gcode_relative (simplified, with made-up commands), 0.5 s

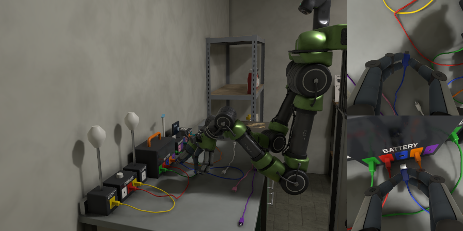R 596 177 57, 66 -12 -74, -14 -99 4, 9, tips 0 -13 145, 12 12 146, -12 14 145. L 463 323 82, 22 27 -94, 77 -64 0, 9, tips 0 15 144, 12 -11 145, -12 -11 145. Base. Camera 148 1360 526, 36 -91 -20, -93 -36 -4

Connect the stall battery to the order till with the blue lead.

T1 G91 G1 X14.0 Y-2.5 Z-4.6 A1.6 B18.2 C0.8 S0.0
T2 G91 G1 X0.2 Y-0.3 Z0.1 A0.0 B0.0 C0.0 S0.0
